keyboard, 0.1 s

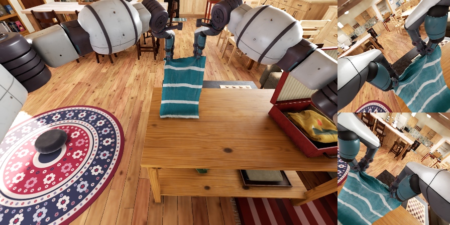R 153 319 752, -6 100 7, -20 -8 98, 0, tips 22 49 154, 31 63 155, 7 61 154. L 3 329 752, 6 100 8, -21 9 -97, 0, tips 22 -45 154, 31 -62 155, 7 -62 153. Base. Head 0 45. Camera 1449, 0 71 71, 100 0 0

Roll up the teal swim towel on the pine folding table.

R> r8 w6 L> r7 w6
